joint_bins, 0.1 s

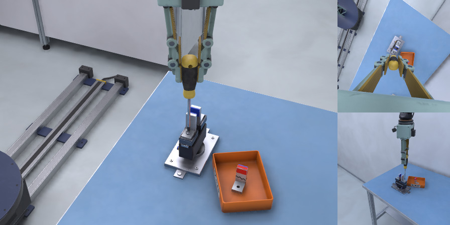R joints 3 44 73 0 63 65, 955 -40 270, 1 0 -100, 93 37 1, 31. Torso joints 166. Camera 1257 -832 881, -31 69 -65, 92 40 -1

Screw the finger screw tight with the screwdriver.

128 128 127 128 129 96 1 128
